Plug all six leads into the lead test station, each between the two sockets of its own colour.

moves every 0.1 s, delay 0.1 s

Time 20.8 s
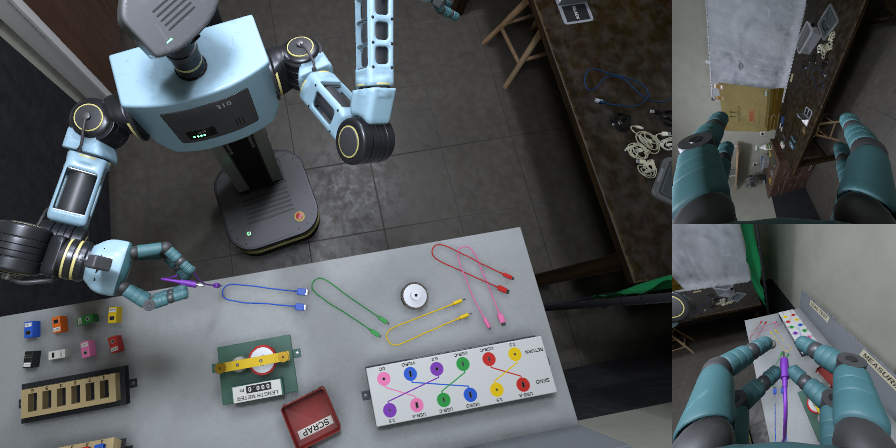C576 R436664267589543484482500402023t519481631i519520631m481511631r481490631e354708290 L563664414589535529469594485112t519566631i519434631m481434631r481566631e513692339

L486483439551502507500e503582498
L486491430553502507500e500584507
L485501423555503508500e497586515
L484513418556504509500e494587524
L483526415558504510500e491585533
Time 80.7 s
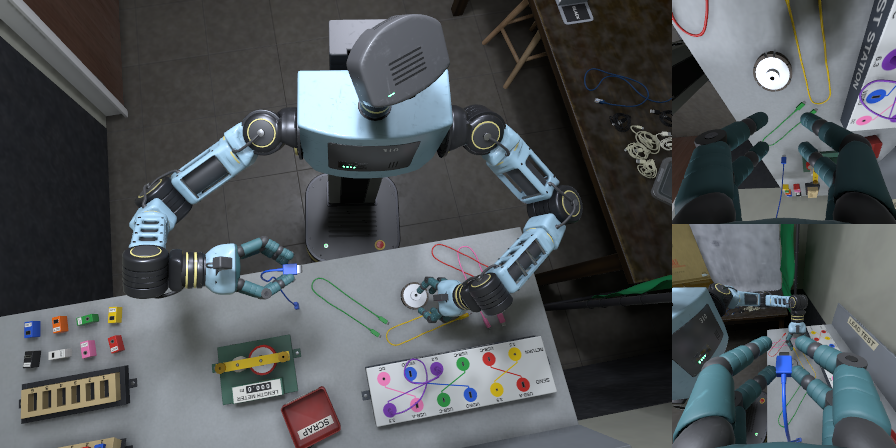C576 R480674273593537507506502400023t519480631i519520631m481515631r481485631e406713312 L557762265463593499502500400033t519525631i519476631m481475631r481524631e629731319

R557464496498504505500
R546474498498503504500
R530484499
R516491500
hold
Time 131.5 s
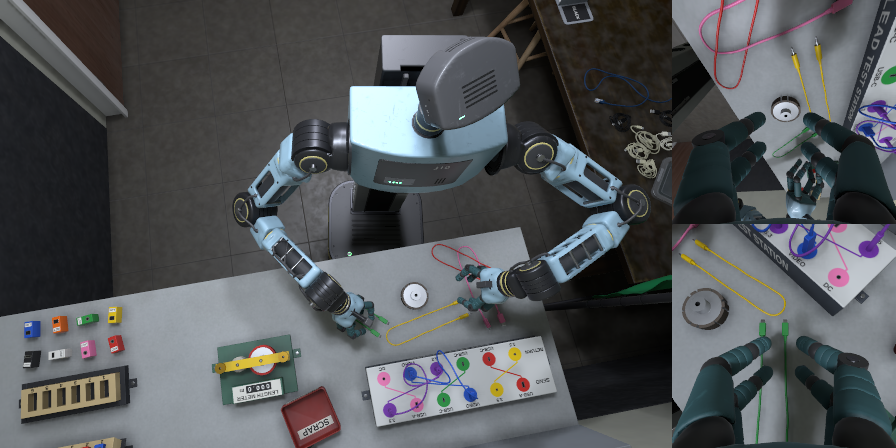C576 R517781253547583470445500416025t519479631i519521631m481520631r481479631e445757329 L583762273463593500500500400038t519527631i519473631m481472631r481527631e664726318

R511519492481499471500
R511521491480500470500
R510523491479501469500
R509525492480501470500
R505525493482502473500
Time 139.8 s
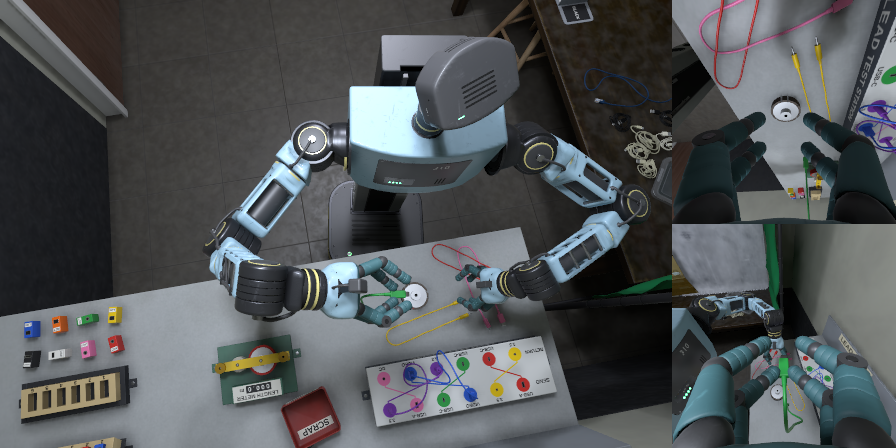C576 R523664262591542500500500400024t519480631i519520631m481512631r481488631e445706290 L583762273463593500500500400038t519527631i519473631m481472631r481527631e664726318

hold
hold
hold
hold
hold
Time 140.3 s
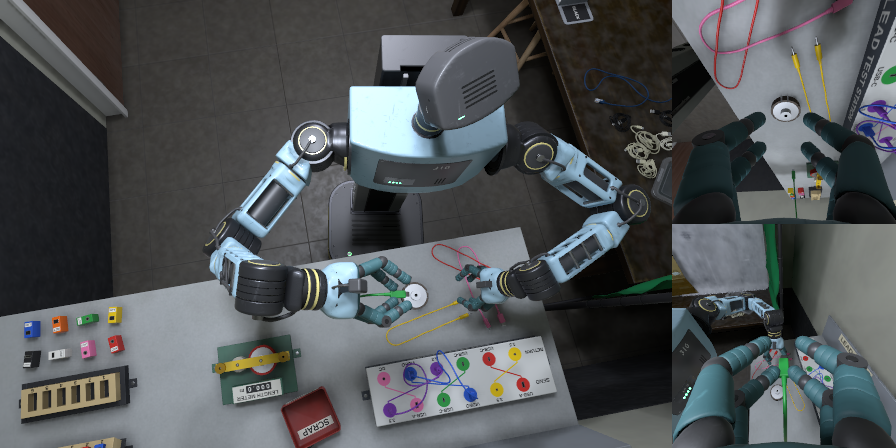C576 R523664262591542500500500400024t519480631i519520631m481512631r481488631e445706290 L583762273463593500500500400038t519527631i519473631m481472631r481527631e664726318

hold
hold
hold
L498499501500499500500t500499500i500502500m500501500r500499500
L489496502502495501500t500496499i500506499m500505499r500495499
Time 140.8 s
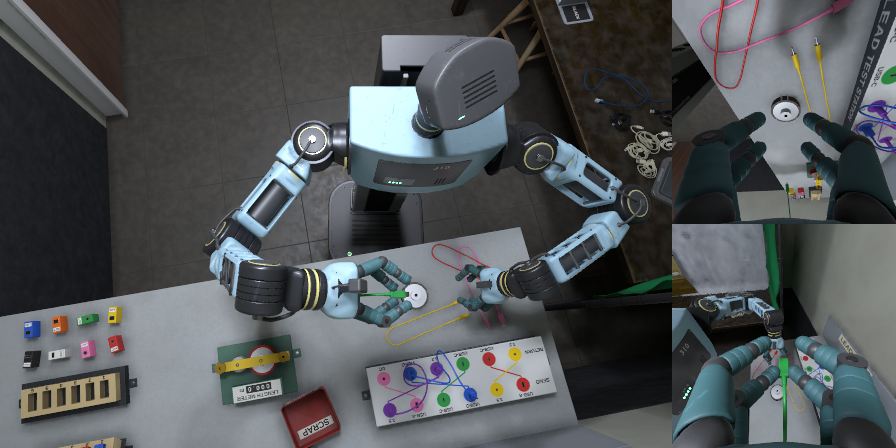C576 R523664262591542500500500400024t519480631i519520631m481512631r481488631e445706290 L583762273463593500500500400038t519527631i519473631m481472631r481527631e664726318

L477494504505490503500t500485496i500523493m500522494r500478494
L460493506508483503500t500496499i500506498m500506499r500494499
L445494507511479503500t500486496i500521492m500521493r500479493
L433495508511476500500t500505502i500490503m500492503r500508503
L427497508510475498500
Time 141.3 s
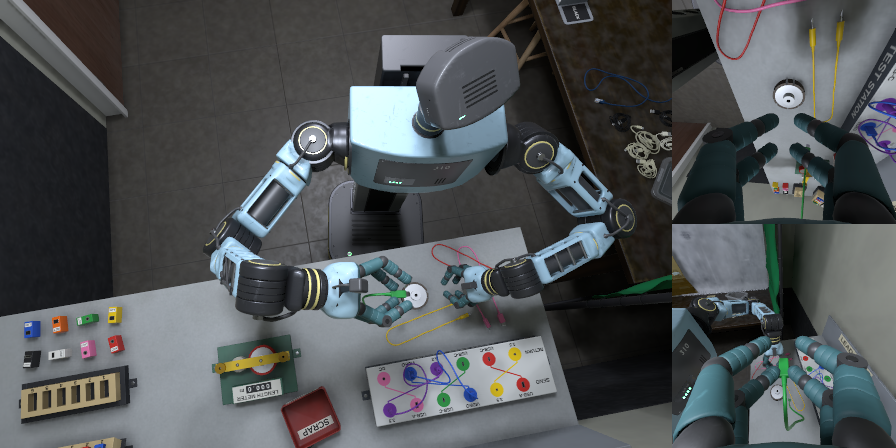C576 R523664262591542500500500400024t519480631i519520631m481512631r481488631e445706290 L567760274460592501521510403008t519515628i519491627m481489627r481510627e654732307

L423498507508475495500
L422499506505475493500
L422500504501476491500
L422500502498476490500m500499500
L427501498495478490500
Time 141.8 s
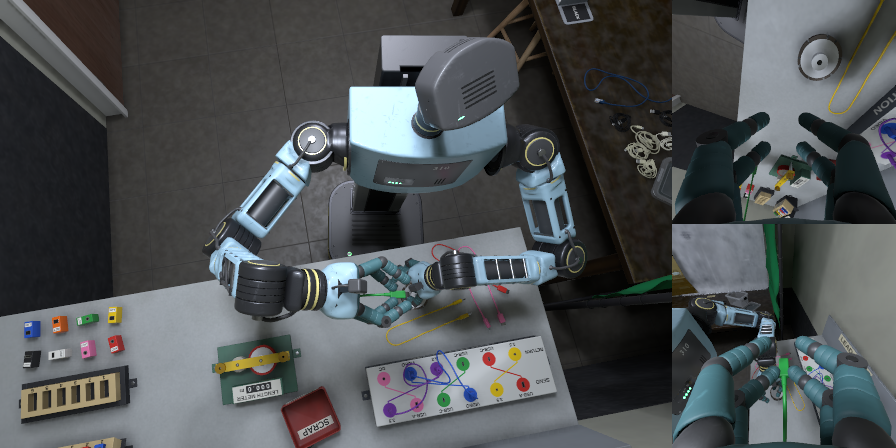C576 R523664262591542500500500400024t519480631i519520631m481512631r481488631e445706290 L537760276470595496553513416029t519523631i519477631m481477631r481522631e624737288

L433501495493480491500
L446501493492484493500
L459500491492489496500
L475500493494493498500
hold
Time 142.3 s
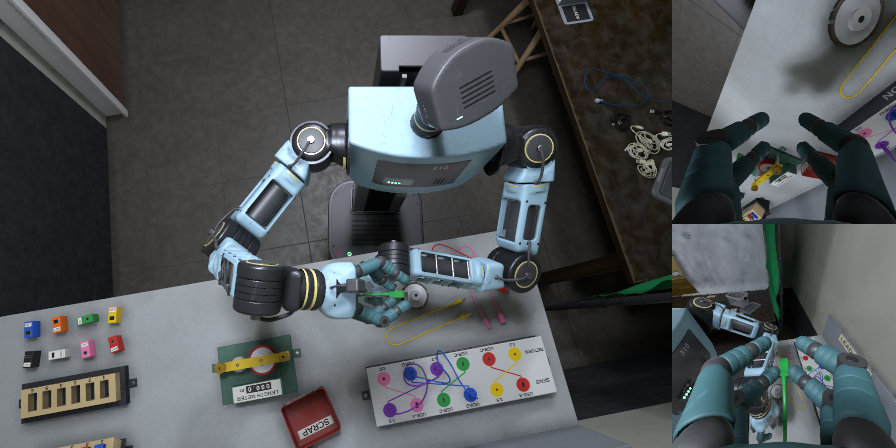C576 R522664262591542500500500400024t519480631i519520631m481512631r481488631e445706290 L516761273482597483570500429030t519523631i519477631m481477631r481522631e599732282

hold
hold
hold
hold
hold
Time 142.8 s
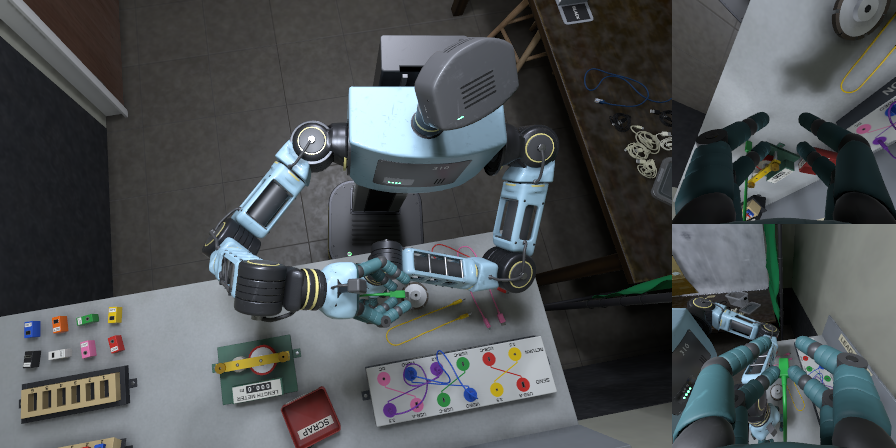C576 R522664262591542500500500400024t519480631i519520631m481512631r481488631e445706290 L515761272482597481571499430030t519523631i519477631m481477631r481522631e598732282

hold
hold
hold
hold
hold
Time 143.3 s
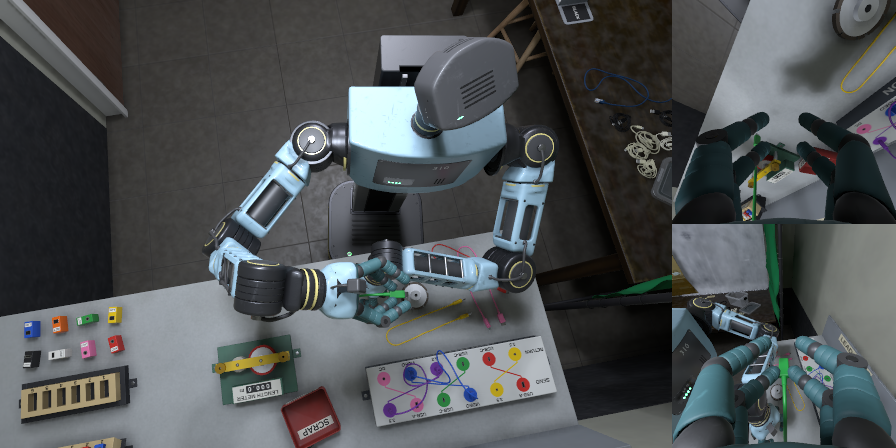C576 R522664262591542500500500400024t519480631i519520631m481512631r481488631e445706290 L515761272482597481571499430030t519523631i519477631m481477631r481522631e598732282

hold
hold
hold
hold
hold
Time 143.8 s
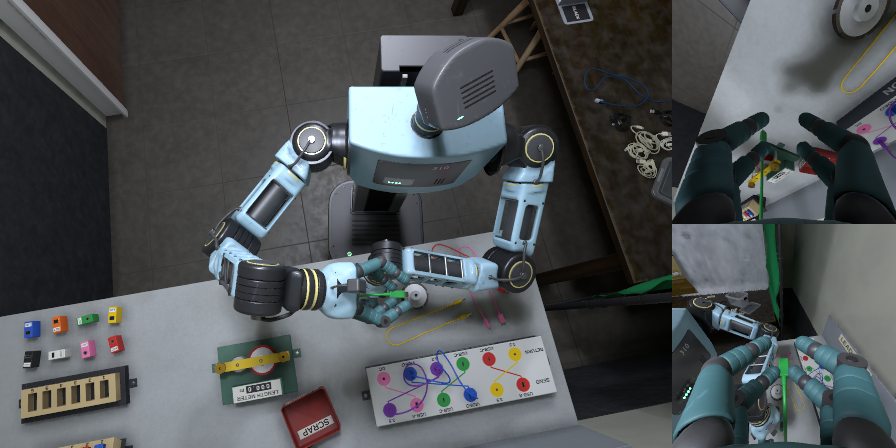C576 R522664262591542500500500400024t519480631i519520631m481512631r481488631e445706290 L515761272482597481571499430030t519523631i519477631m481477631r481522631e598732282

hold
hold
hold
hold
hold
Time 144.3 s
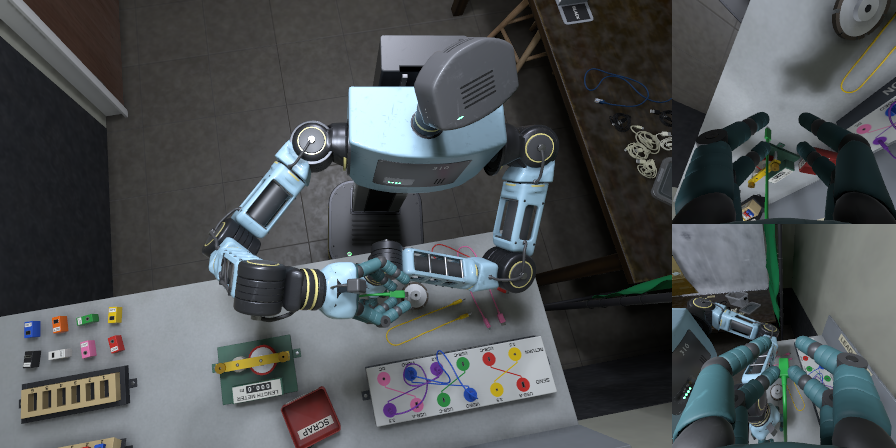C576 R522664262591542500500500400024t519480631i519520631m481512631r481488631e445706290 L515761272482597481571499430030t519523631i519477631m481477631r481522631e598732282

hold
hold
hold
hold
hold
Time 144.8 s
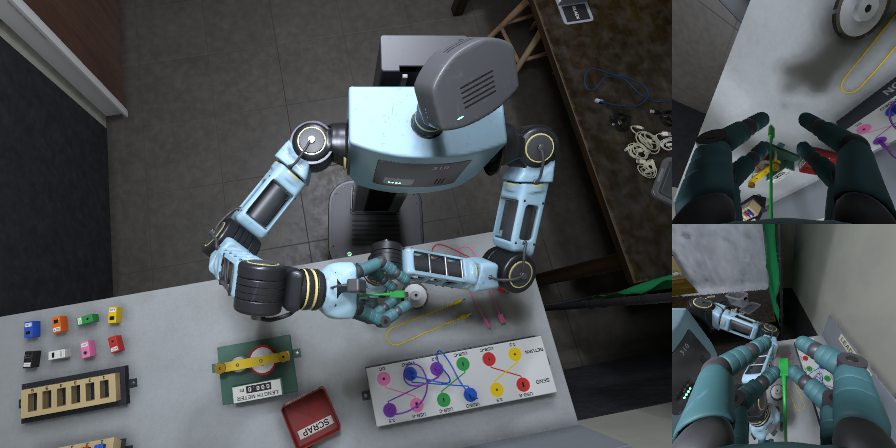C576 R522664262591542500500500400024t519480631i519520631m481512631r481488631e445706290 L515761272482597481571499430030t519523631i519477631m481477631r481522631e598732282

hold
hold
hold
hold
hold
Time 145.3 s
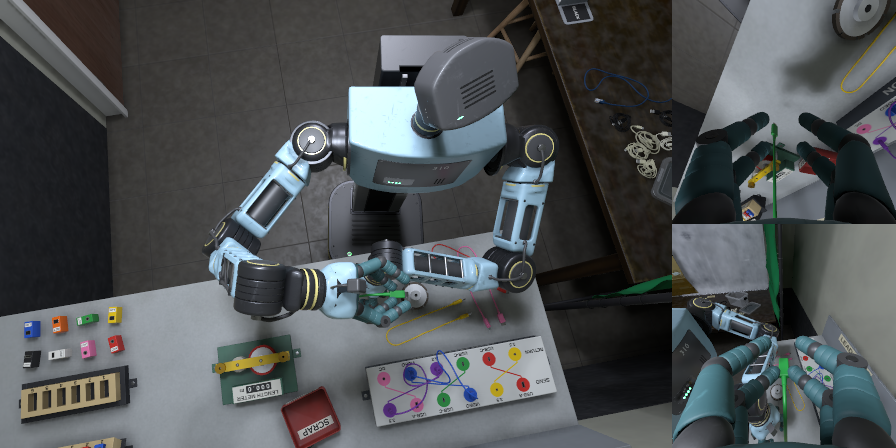C576 R522664262591542500500500400024t519480631i519520631m481512631r481488631e445706290 L515761272482597481571499430030t519523631i519477631m481477631r481522631e598732282

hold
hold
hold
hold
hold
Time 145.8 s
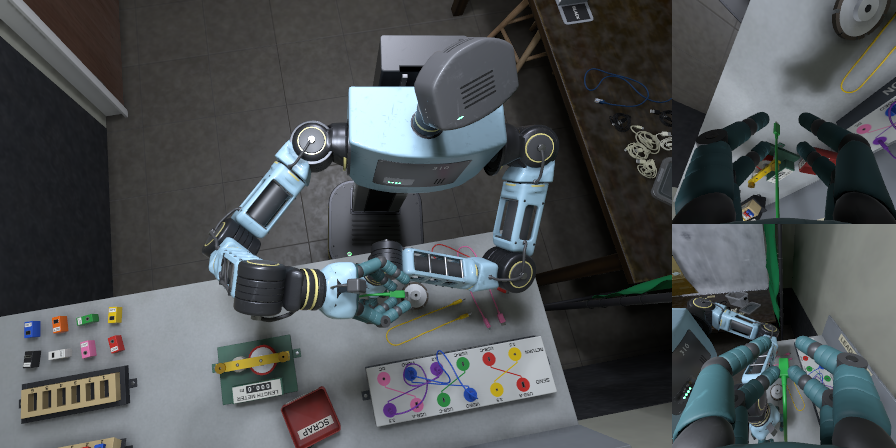C576 R522664262591542500500500400024t519480631i519520631m481512631r481488631e445706290 L515761272482597481571499430030t519523631i519477631m481477631r481522631e598732282

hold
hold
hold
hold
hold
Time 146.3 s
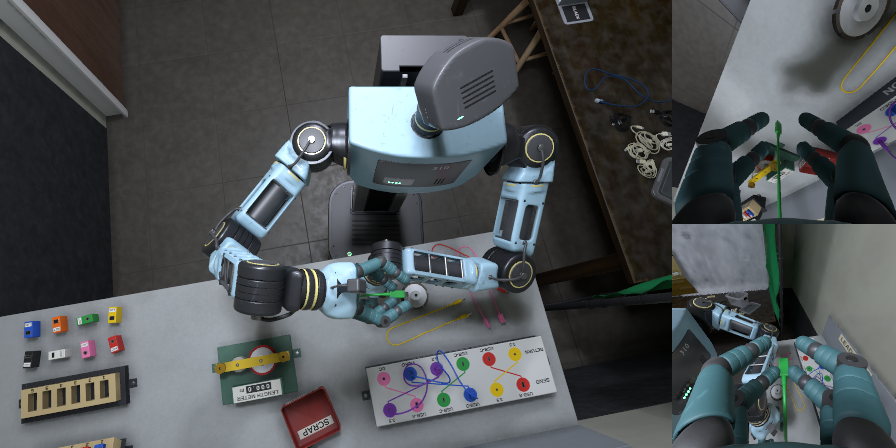C576 R522664262591542500500500400024t519480631i519520631m481512631r481488631e445706290 L515761272482597481571499430030t519523631i519477631m481477631r481522631e598732282

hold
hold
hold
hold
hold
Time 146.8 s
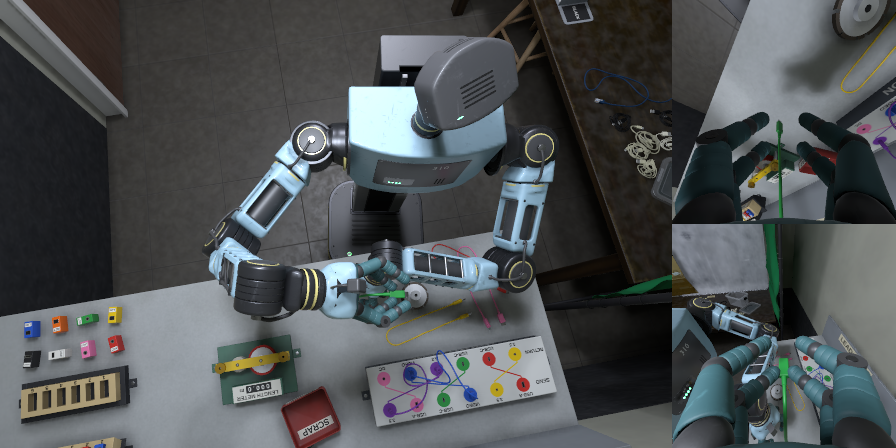C576 R522664262591542500500500400024t519480631i519520631m481512631r481488631e445706290 L515761272482597481571499430030t519523631i519477631m481477631r481522631e598732282

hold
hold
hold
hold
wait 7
L499506496500511500500
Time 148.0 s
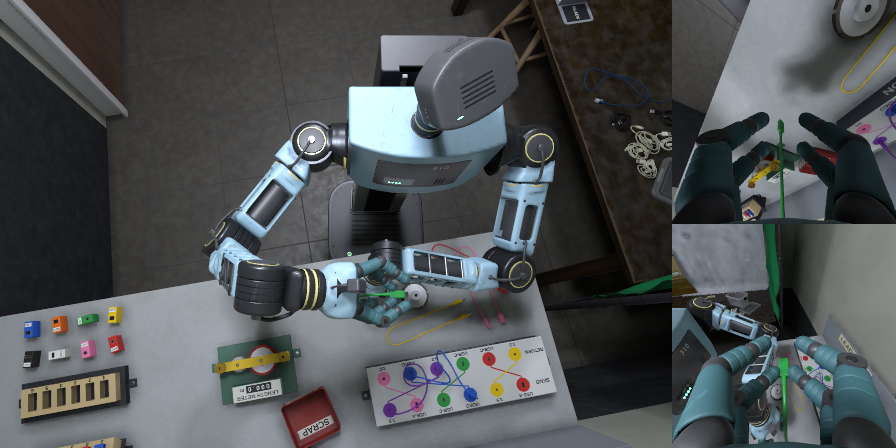C576 R522664262591542500500500400024t519480631i519520631m481512631r481488631e445706290 L515761272482597481571499430030t519523631i519477631m481477631r481522631e598732282

L498513492500522500500
L497519488500531500500
L496522486500534501500
L495522485500535501500
L494522485500536501500
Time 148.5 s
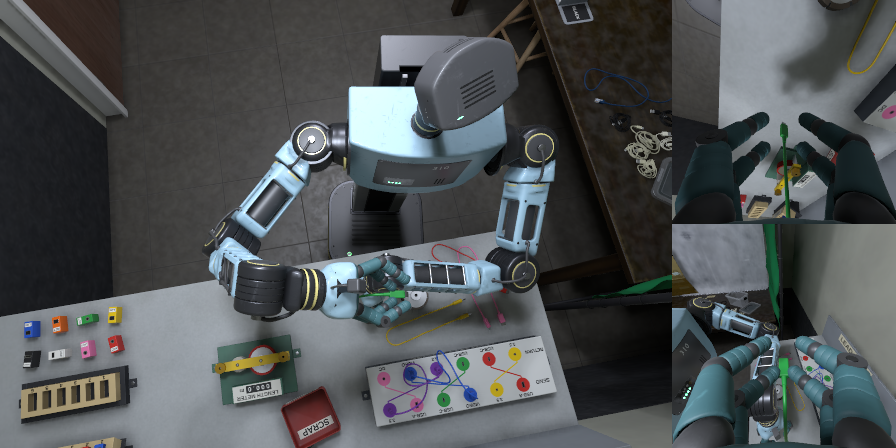C576 R522664262591542500500500400024t519480631i519520631m481512631r481488631e445706290 L513768268477597489541500409030t519523631i519477631m481477631r481522631e600732282

L494522485500536501500
L494521486500534501500
L496515490499525501500
L498508494
L500503498
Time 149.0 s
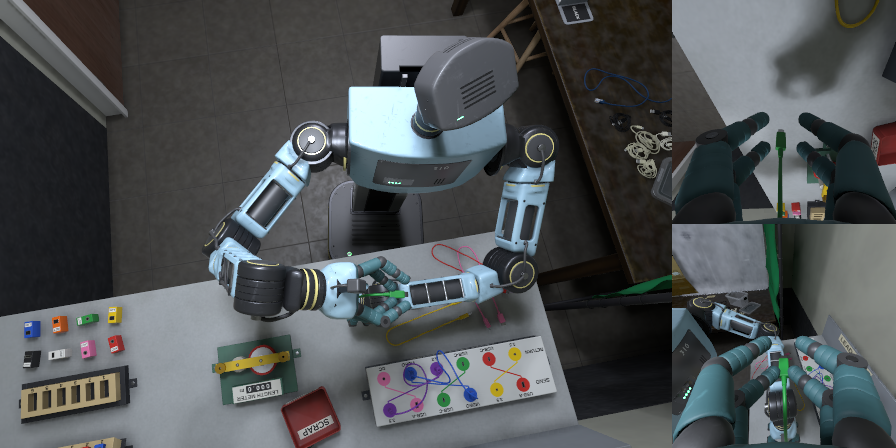C576 R522664262591542500500500400024t519480631i519520631m481512631r481488631e445706290 L511775263474596499502500400030t519523631i519477631m481477631r481522631e599732282

hold
hold
hold
L500499504t500496500i500505500m500505500r500495500
L500499506
L500499506t500496500i500505500m500505500r500495500
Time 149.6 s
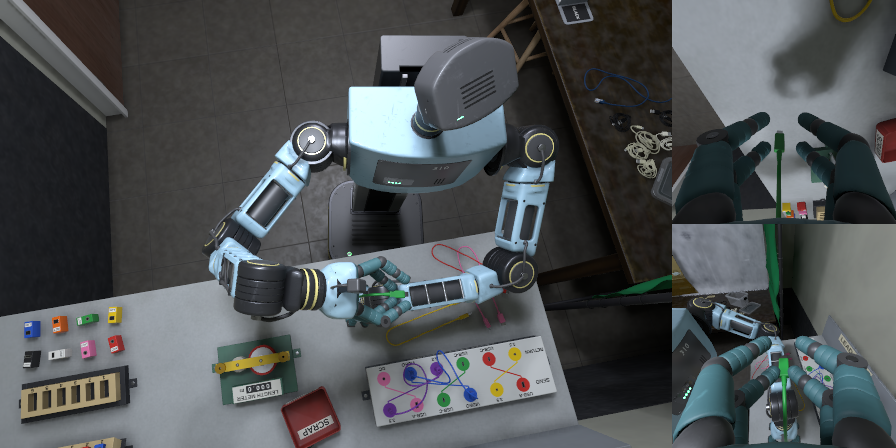C576 R522664262591542500500500400024t519480631i519520631m481512631r481488631e445706290 L510776263473596499500499400024t519520631i519480631m481480631r481520631e599732282

Li500504499m500505499r500495499
Lt500489496i500517493m500518493r500482493
Lt500496499i500506498m500506498r500493498
Lt500490496i500515494m500515494r500485493
Lt500504502i500493503m500495502r500505502
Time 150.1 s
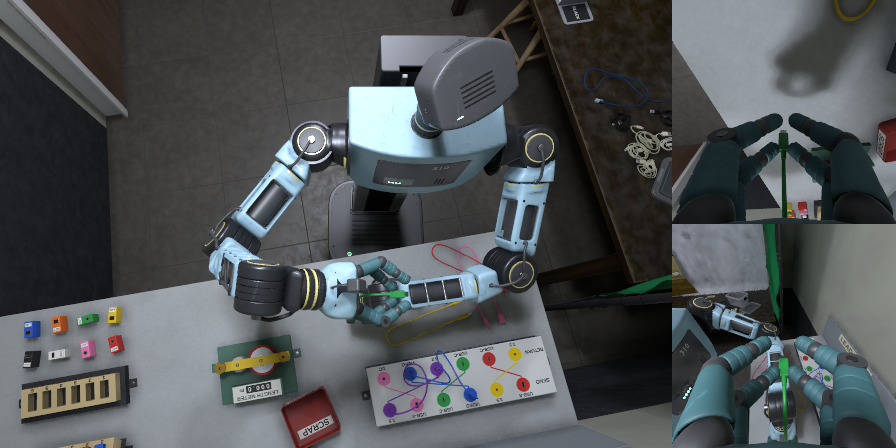C576 R522664262591542500500500400024t519480631i519520631m481512631r481488631e445706290 L510776264473596499500499400004t519512629i519492627m481487629r481512629e599732282

Lt500500503i500497504
Li500496504m500496502r500504502
Lt500498501
Lt500495500i500504501
Lt500494500
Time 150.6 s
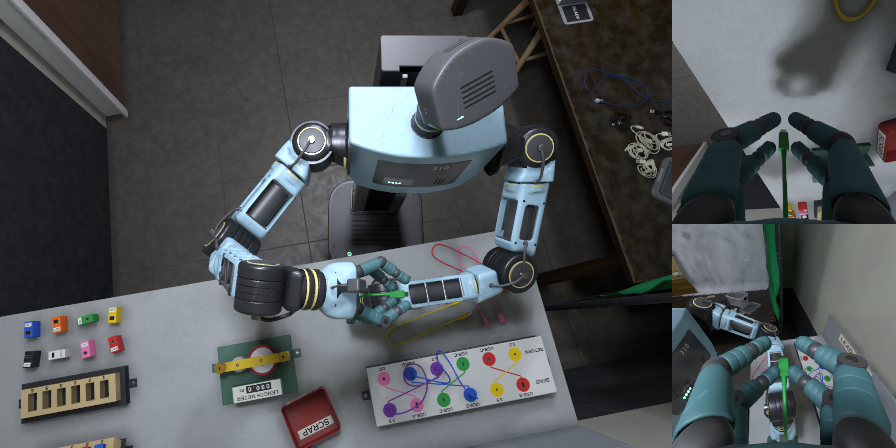C576 R522664262591542500500500400024t519480631i519520631m481512631r481488631e445706290 L510776264473596499500499400005t519511631i519490631m481483631r481516631e599732282

Li500505500
Lt500499499i500502499m500503499r500497499
Lt500491495i500515493m500517494r500483494
Lt500497500i500503500m500505500r500495500
Lt500498500i500502500m500501500r500499500
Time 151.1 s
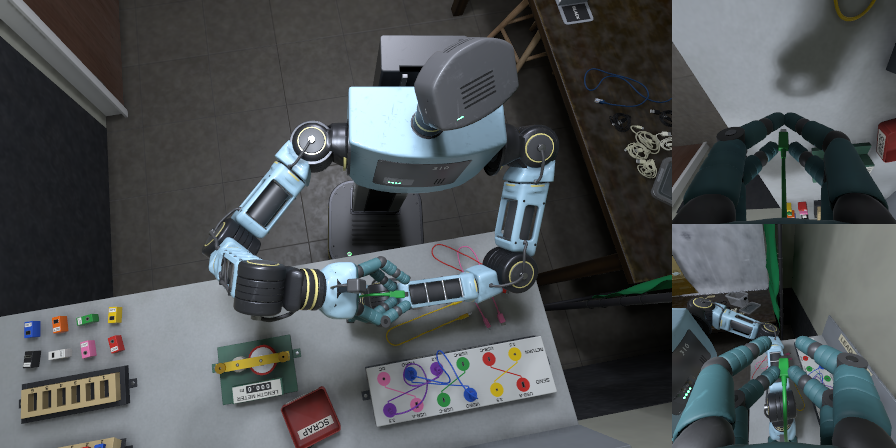C576 R522664262591542500500500400024t519480631i519520631m481512631r481488631e445706290 L510776264473596499500499400000t519506631i519494631m481487631r481512631e599732282

Lt500498499i500504498m500503499r500497499
hold
Lt500496498i500507497m500506498r500494498
Lt500496499
Li500506498
Lt500508500i500491500m500508498r500491497
Lt500513500i500490500m500517492r500483492
Li500490500
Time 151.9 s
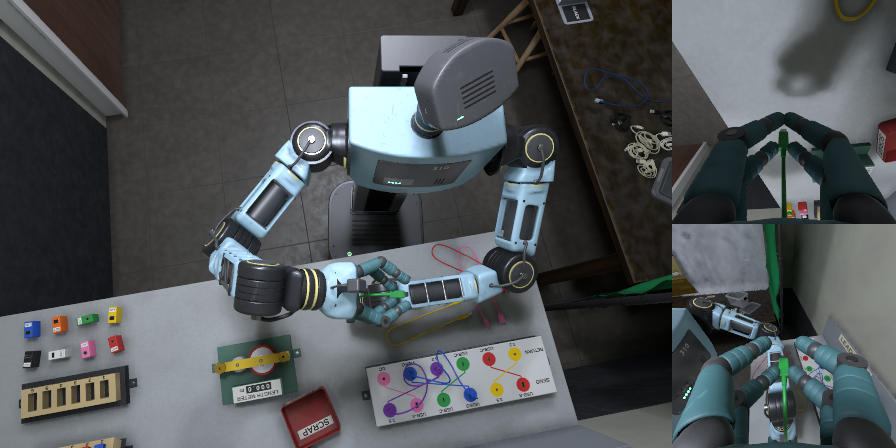C576 R522664262591542500500500400024t519480631i519520631m481512631r481488631e445706290 L510776264473596499500499400002t519509631i519491631m481487631r481511631e599732282

Li500491500
Lt500503500
hold
hold
hold
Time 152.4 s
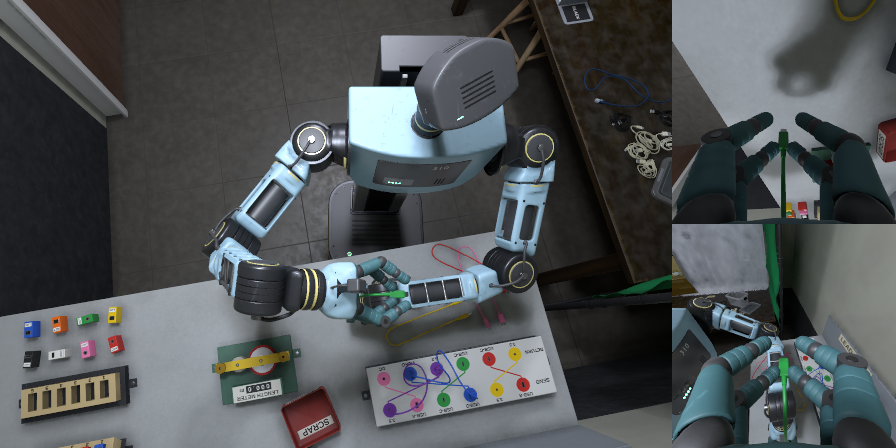C576 R522664262591542500500500400024t519480631i519520631m481512631r481488631e445706290 L510776264473596499500499400024t519520631i519480631m481488631r481511631e599732282

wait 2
R501500502498499501500 L505495501
R501502502495498502500 L510492501500501499500
R501504503491497504500 L517488501
R502507504487495506500 L524486501500502499500
R502514505482493508500 L536484500499503498500
R502521505477491510500 L547483499499503498500
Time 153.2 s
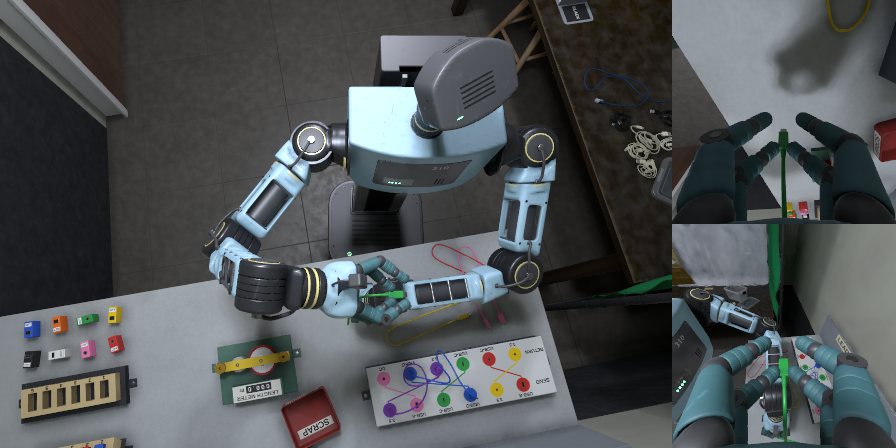C576 R522666263589546499504490401024t519480631i519520631m481512631r481488631e445706290 L515772264474597500499499400024t519520631i519480631m481488631r481511631e605731282

R501529506473488513500 L560483498499504497500
R501535507470485515500 L569483498500504497500
R500540507469483516500 L575484498500505497500
R500544507469481516500 L578486499501504498500
R499546506470480516500 L579488499501504498500
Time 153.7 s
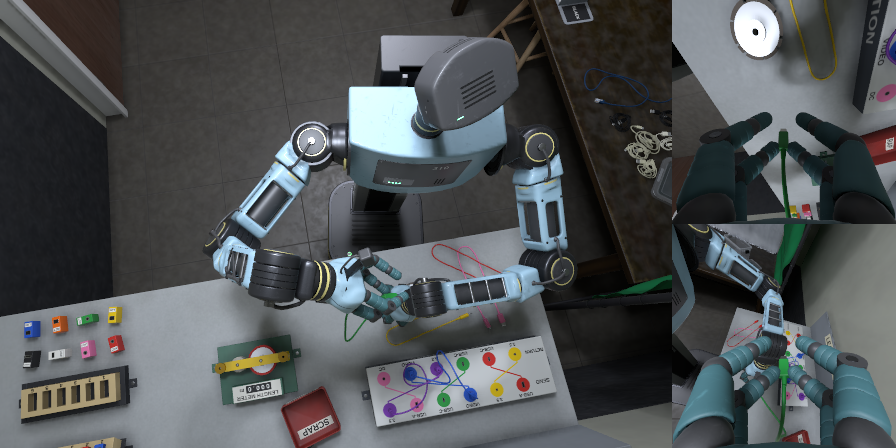C576 R522679264580559494526456414024t519480631i519520631m481512631r481488631e444711291 L540766262477597499494498400024t519520631i519480631m481488631r481511631e627728285

R498547506471478517500 L579489499502504499500
R497547505472477517500 L576489499502504499500
R496547505473475517500 L570490499
R496547504475474517500 L559491499501503500500
R495547504476473517500 L547493500501502501500
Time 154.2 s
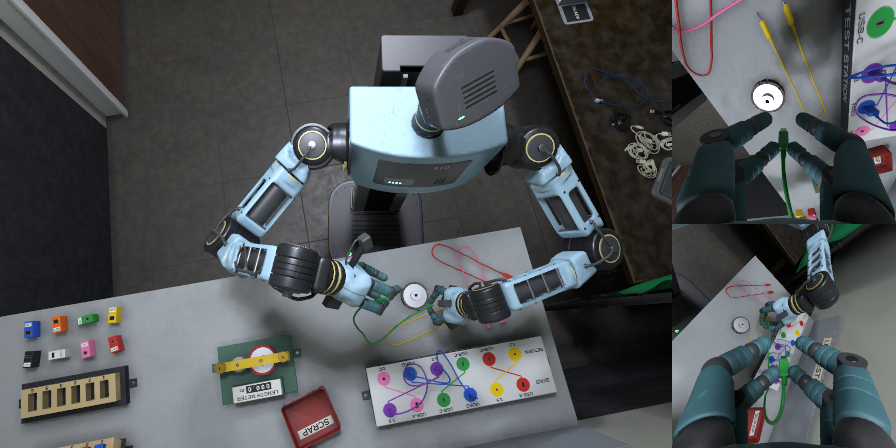C576 R521698266568573490559438449024t519480631i519520631m481512631r481488631e442719294 L569761262478597502489499401024t519520631i519480631m481488631r481511631e649724297

R494547503477472517500 L530495500
R494547503478471516500
R493546502479470516500
R493546502481469516500
R493544501482468516500e490503511
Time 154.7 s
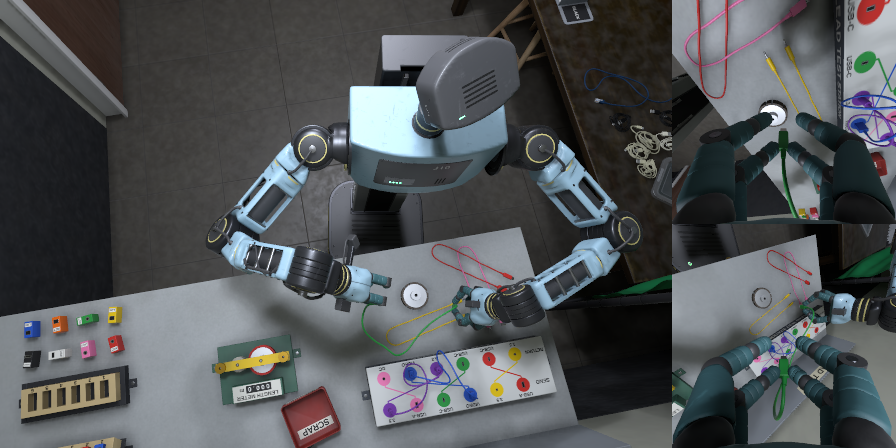C576 R518717266555583490583445496024t519480631i519520631m481512631r481488631e440725298 L579760261477597503488500401024t519520631i519480631m481488631r481511631e654723301

R493544500483467516500e487499512
R493542499484467515500
R493541499485466514500
R493539498486465514500 L500499501
R493538498487465513500
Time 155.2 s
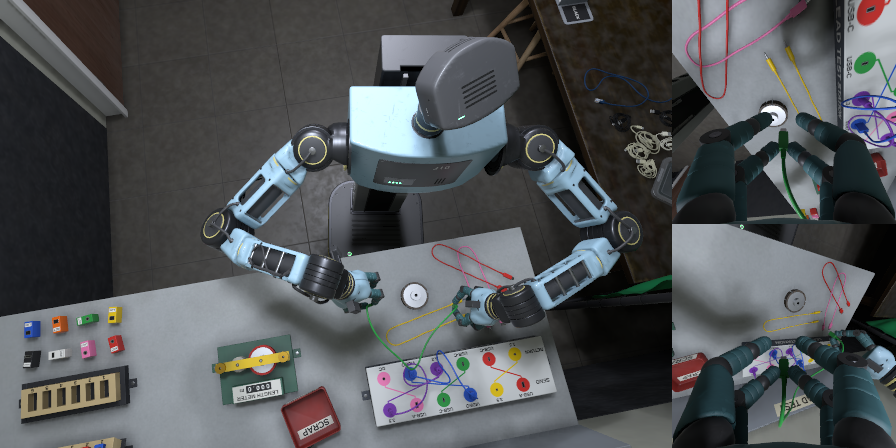C576 R515735266541591492583467545024t519480631i519520631m481512631r481488631e437726302 L579760261477597503488500401024t519520631i519480631m481488631r481511631e654723301

R493537497488464513500
R494536497489464513500
R495534496490463512500
R495533496492463512500
R496530495493464511500
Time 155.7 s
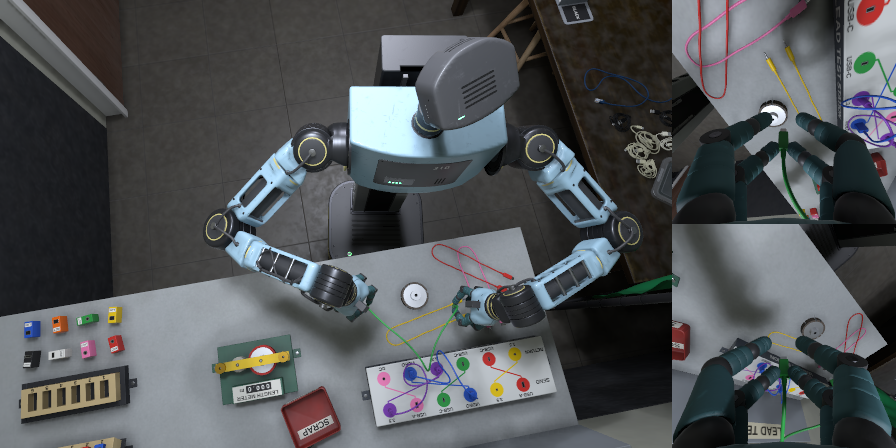C576 R513749264528596495554489583024t519480631i519520631m481512631r481488631e438729302 L579760261477597503488500401024t519520631i519480631m481488631r481511631e654723301

R496526496494466510500
R498521496495471508500
R498516498497477506500
R499510499498486504500
hold
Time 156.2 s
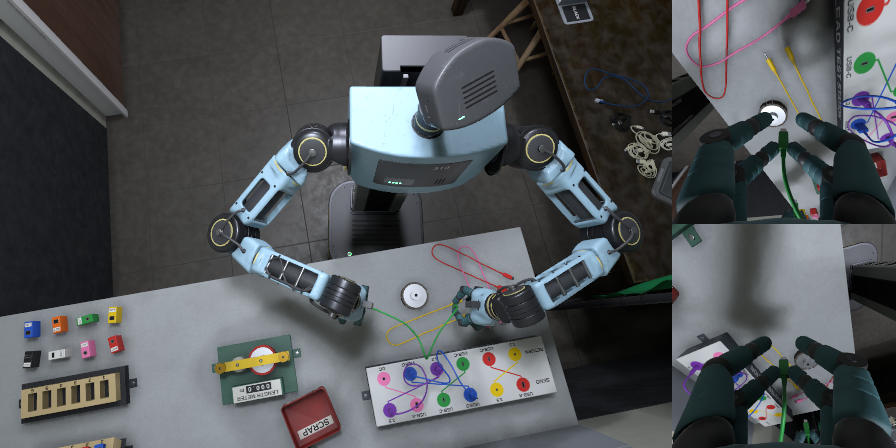C576 R511759262518598498517499599024t519480631i519520631m481512631r481488631e440730301 L579760261477597503488500401024t519520631i519480631m481488631r481511631e654723301

R500501500499497501500
hold
R500499501
hold
hold
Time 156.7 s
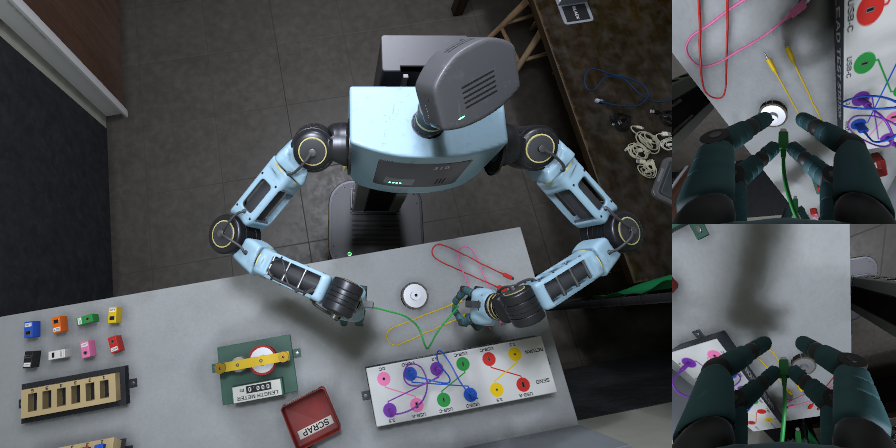C576 R511760262517599498513500599024t519480631i519520631m481512631r481488631e440730301 L579760261477597503488500401024t519520631i519480631m481488631r481511631e654723301

hold
B500500501
B503500510
B508499526
B514498544
B518498557
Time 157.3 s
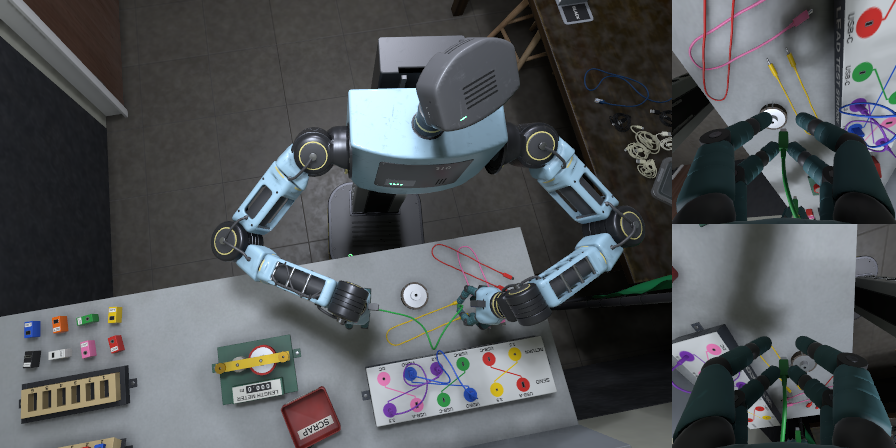C576 R518760258517599499506500600024t519480631i519520631m481512631r481488631e444730291 L585760261477597501494500400024t519520631i519480631m481488631r481511631e657723306

B520498565
B520498566
B519498560
B515498547
B509499531
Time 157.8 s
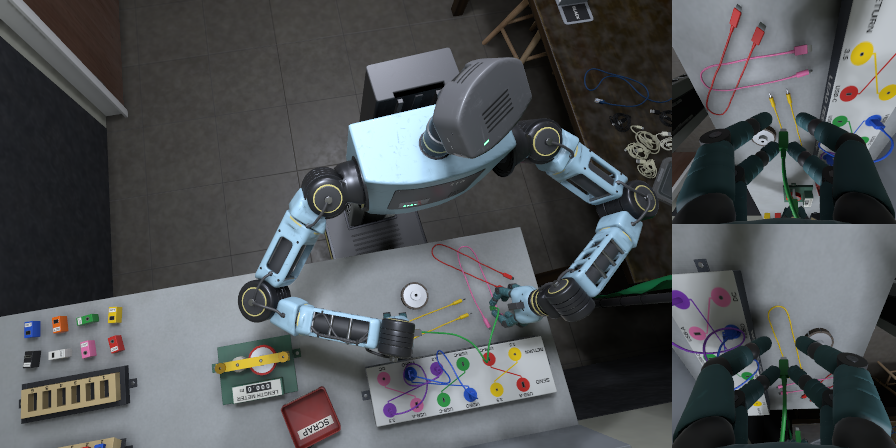C576 R541760244516599503484500599024t519480631i519520631m481512631r481488631e462730261 L606760262477597496516500401024t519520631i519480631m481488631r481511631e667722322

hold
hold
hold
hold
hold
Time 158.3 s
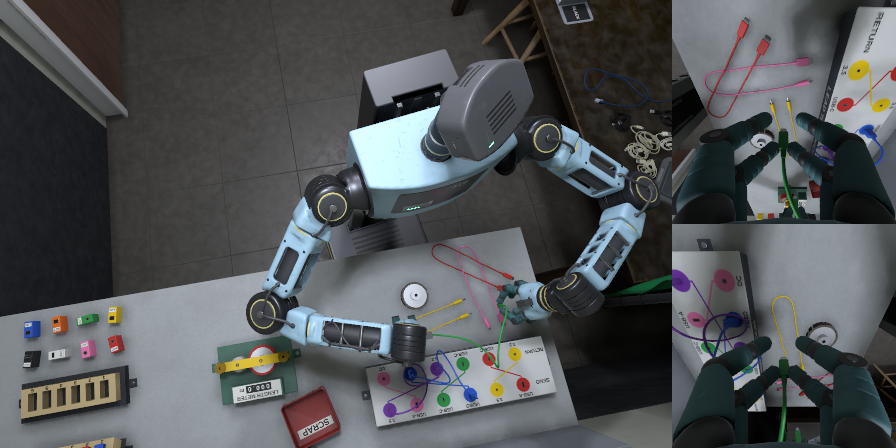C576 R543760244517599503482500598024t519480631i519520631m481512631r481488631e464730258 L608760263477597496518500402024t519520631i519480631m481488631r481511631e667723324

hold
hold
hold
hold
R501499499 L498500500
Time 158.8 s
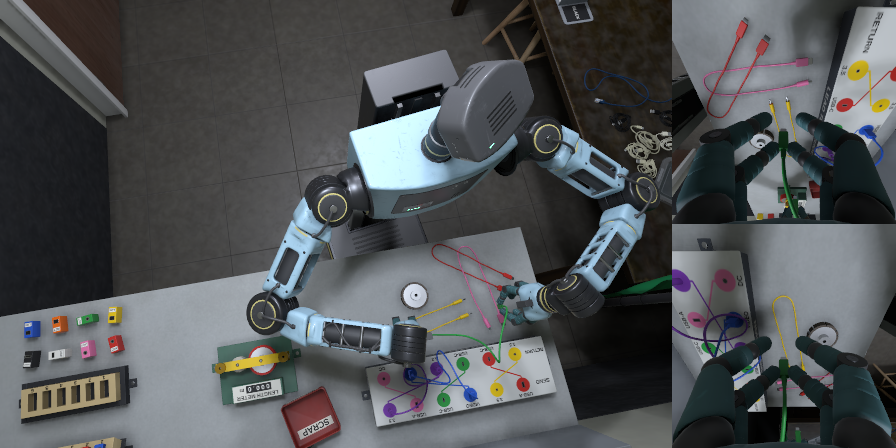C576 R543760243516599503482500598024t519480631i519520631m481512631r481488631e464730258 L608760263477597496518500402024t519520631i519480631m481488631r481511631e667723324

R506498489501500499500 L490501494500501501500
R513498476502500498500 L480503487500501502500
R522501460503501497500 L468505479
R529506448503501496500 L461506474
R534513439 L462505475500500499500
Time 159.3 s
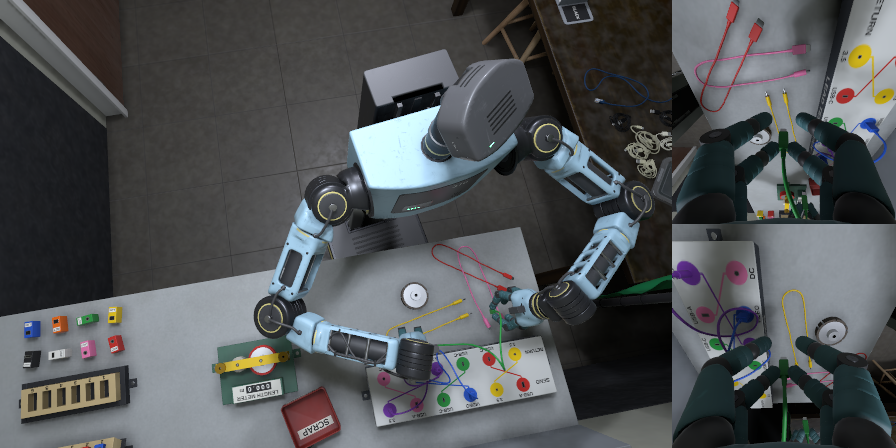C576 R549760233519598506482497598024t519480631i519520631m481512631r481488631e471730255 L600761257475597497517501402024t519520631i519480631m481488631r481511631e662725316

R536520436 L467503479
R536527437498500500500 L478502487499499498500
R535534442497500502500 L488500494
R529537452496500503500
R522538463496501503500
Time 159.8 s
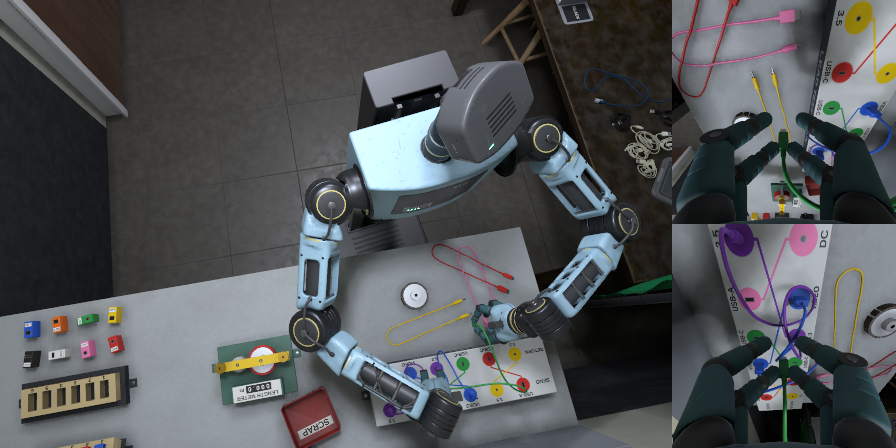C576 R563771209519598508482496598024t519480631i519520631m481512631r481488631e492729250 L592762251477597496518500402024t519520631i519480631m481488631r481511631e656725307

R515534475496501502500
R509528484496500501500
R504519492497500501500
hold
hold
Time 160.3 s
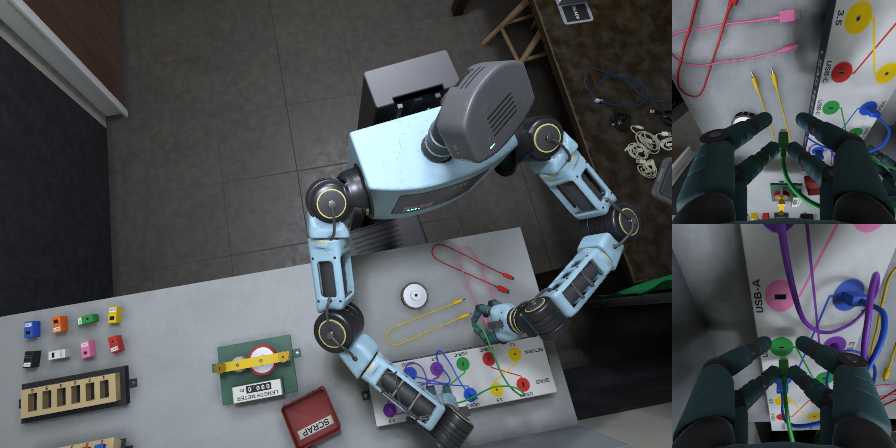C576 R567781201516599504482499598024t519480631i519520631m481512631r481488631e501729250 L592762251477597496518500402024t519520631i519480631m481488631r481511631e656725307

hold
hold
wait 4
R499502500500500499500
R498505500501500499500
R498508500
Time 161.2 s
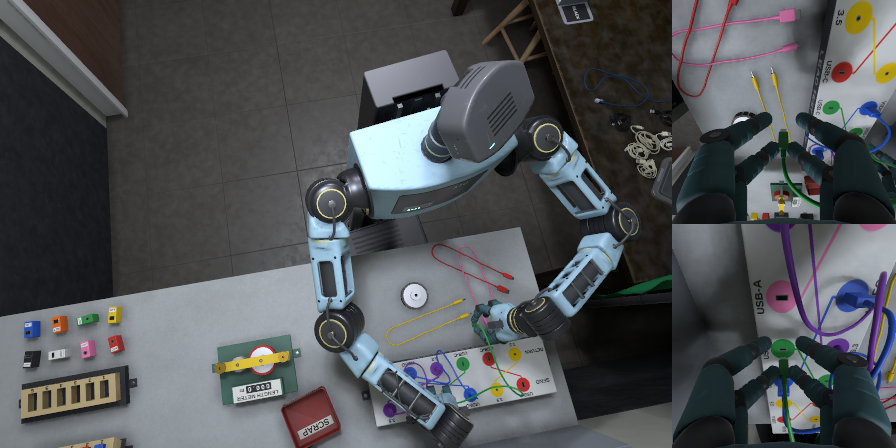C576 R567782201517599504482499598024t519480631i519520631m481512631r481488631e501729251 L592762251477597496518500402024t519520631i519480631m481488631r481511631e656725307

R498509500501500499500
R498506501501500499500
R499503501
hold
hold
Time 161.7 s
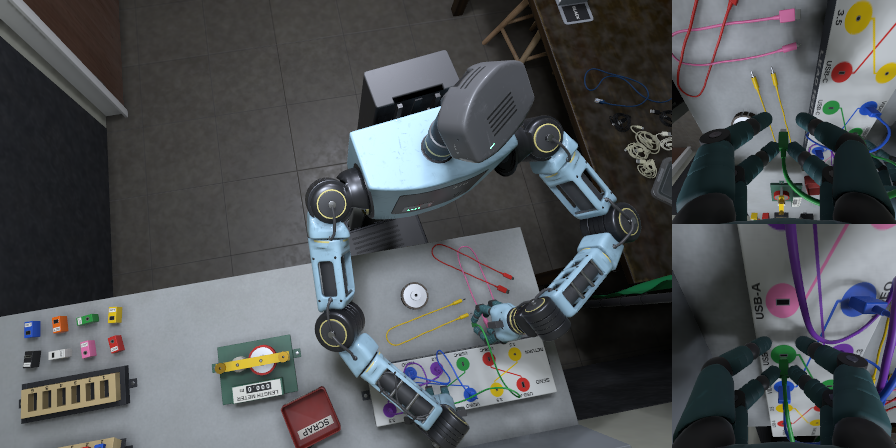C576 R567785201518598505482498598024t519480631i519520631m481512631r481488631e501730251 L592762251477597496518500402024t519520631i519480631m481488631r481511631e656725307

hold
R499499501
hold
R499500501501500500500
R499502502
R499503502
R499504502
R499504501
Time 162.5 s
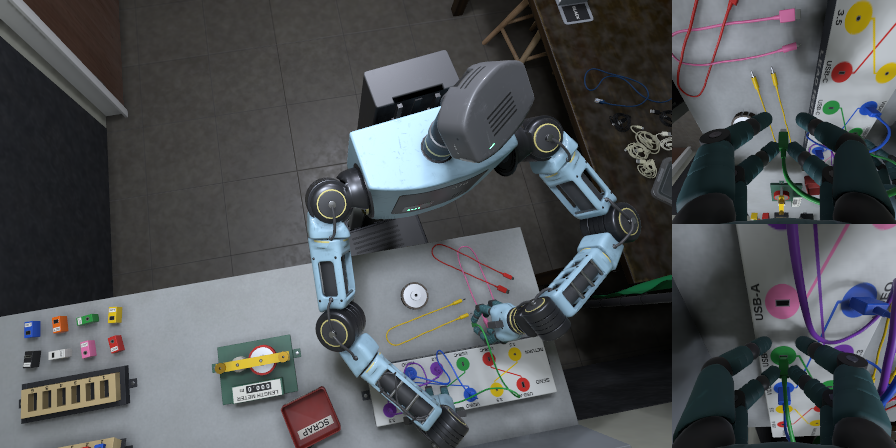C576 R567785201518598506482497598024t519480631i519520631m481512631r481488630e501730251 L592762251477597496518500402024t519520631i519480631m481488631r481511631e656725307

R499505501
R499505501
R499506501
R499507501
R499508501
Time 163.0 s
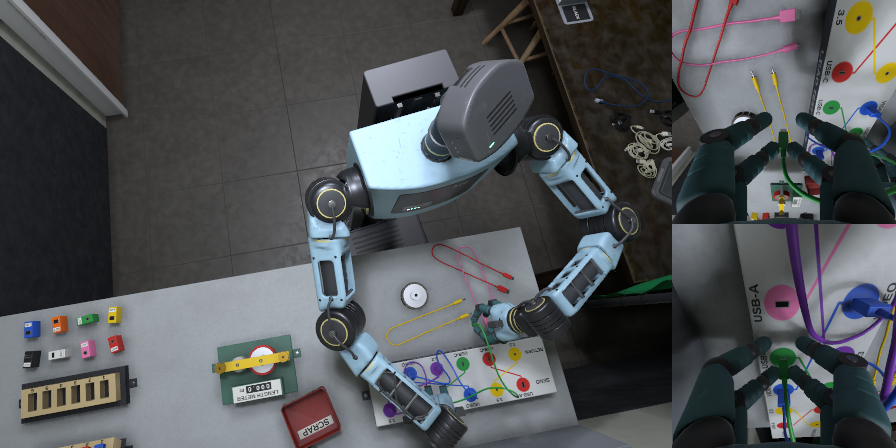C576 R566786201518598506482497598024t519480631i519520631m481512631r481489630e502731251 L591762252477597496518500402024t519520631i519480631m481488631r481511631e656725307

hold
hold
hold
hold
hold
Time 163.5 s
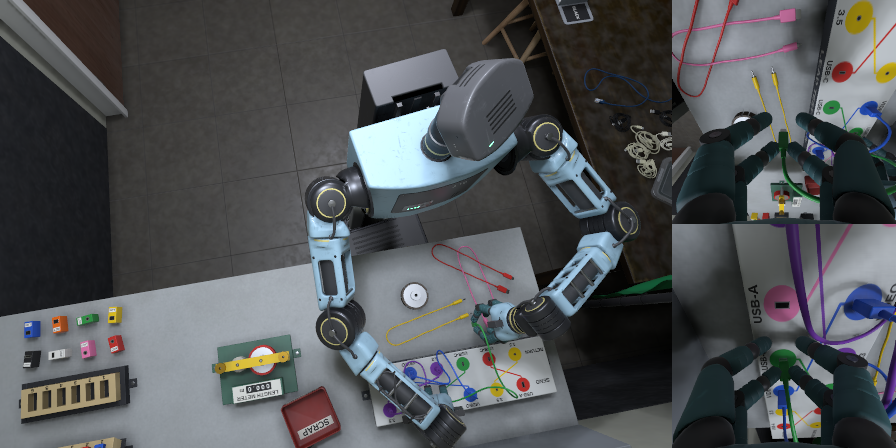C576 R567787201519598506482497598024t519480631i519520631m481512631r481489629e502731251 L591762252477597496518500402024t519520631i519480631m481488631r481511631e656726307

R500506500
R500507500
hold
R499505500
hold
hold
